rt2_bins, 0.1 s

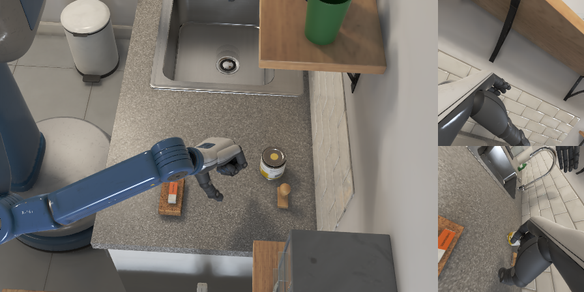R 736 -434 102, 39 -17 -90, 38 93 -1, 50, tips 22 19 176, 21 119 178, 9 61 105, -14 57 94, -30 56 84. L 798 23 386, 39 -86 -32, -91 -33 -24, 136, tips 21 15 175, 30 -148 177, 6 -149 178, -18 -150 173, -40 -147 146. Camera 727 -1107 1327, -1 54 -84, 100 5 2

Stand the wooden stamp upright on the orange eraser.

0 144 129 128 128 128 114 185 128 130 124 128 125 124 128 128 128 128 128 128 128 128 128 128 128 128 128 128 128 0 128 128 128 128 128 128 128 128 128 128 128 128 128 128 128
